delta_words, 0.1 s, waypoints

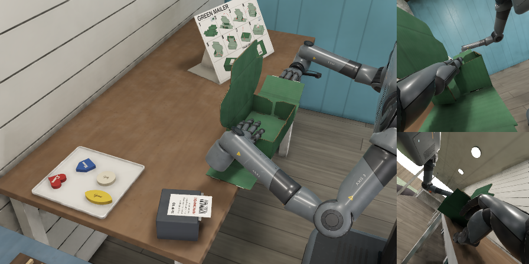R 363 875 1431, -39 61 -69, -30 -79 -53, 46, tips 17 16 124, 26 78 125, 6 79 124, -15 78 121. L 181 890 1083, 39 84 38, -23 49 -84, 28, tips 57 -103 74, 33 -143 97, 6 -153 101, -22 -143 98. Base. Camera 1682, 0 60 80, 100 -1 0

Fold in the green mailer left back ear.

R left 1 down 1 away 1 tipaway 1 close 1t500499500i500500500m500499500r500500500 L down 10 away 1 open 2t505502500i500500500m500499500r500500501 B500500500
